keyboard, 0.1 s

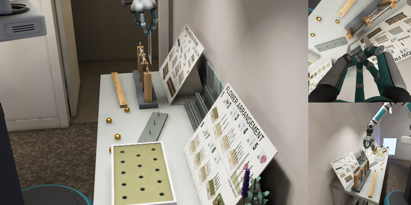R -31 433 1541, 18 98 2, 98 -18 11, 2, tips 0 -5 145, 29 -9 147, 7 9 147, -6 9 147, -29 -10 146. Base. Camera 784, -1 45 89, 100 2 0

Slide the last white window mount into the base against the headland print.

> a6 f11 w8 x2
